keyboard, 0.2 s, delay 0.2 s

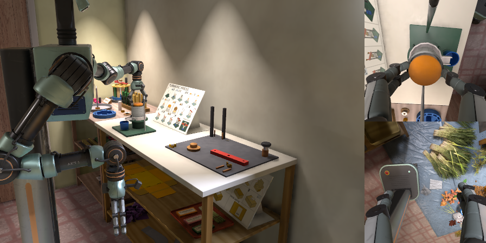R -212 601 926, 2 100 -6, 27 -6 -96, 126, tips 0 -75 146, 12 74 147, -12 74 147. L -286 426 1979, 0 100 0, -81 0 -58, 62, tips 0 40 145, 12 -39 147, -12 -39 147. Base. Camera 1426, 0 27 96, 100 -1 0

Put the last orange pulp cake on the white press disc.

L> z3 thumb 0 5 0 index 0 -5 0 middle 0 -5 0
